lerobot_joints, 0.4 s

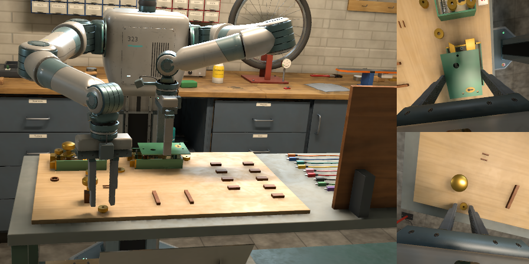R joints 88 21 -94 55 -89 84 -152, 783 -198 925, 0 0 -100, -11 99 0, 36. L joints 102 17 -107 122 -87 72 14, 446 13 956, 0 0 -100, -100 0 0, 110. Torso joints 723. Base. Camera 2021 -291 1481, -93 24 -28, 23 97 7
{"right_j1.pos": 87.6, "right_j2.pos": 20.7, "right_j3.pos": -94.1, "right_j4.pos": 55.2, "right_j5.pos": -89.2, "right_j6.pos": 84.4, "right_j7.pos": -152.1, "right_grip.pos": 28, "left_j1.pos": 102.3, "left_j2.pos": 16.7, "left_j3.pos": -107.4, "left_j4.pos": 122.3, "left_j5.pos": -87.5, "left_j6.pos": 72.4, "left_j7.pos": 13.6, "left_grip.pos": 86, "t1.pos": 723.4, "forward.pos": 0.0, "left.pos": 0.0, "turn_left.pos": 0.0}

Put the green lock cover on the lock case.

{"right_j1.pos": 87.6, "right_j2.pos": 20.8, "right_j3.pos": -94.1, "right_j4.pos": 55.3, "right_j5.pos": -89.2, "right_j6.pos": 84.4, "right_j7.pos": -152.0, "right_grip.pos": 28, "left_j1.pos": 102.1, "left_j2.pos": 15.2, "left_j3.pos": -107.0, "left_j4.pos": 122.4, "left_j5.pos": -87.5, "left_j6.pos": 72.4, "left_j7.pos": 15.2, "left_grip.pos": 77, "t1.pos": 723.6, "forward.pos": 0.1, "left.pos": -0.1, "turn_left.pos": 0.0}
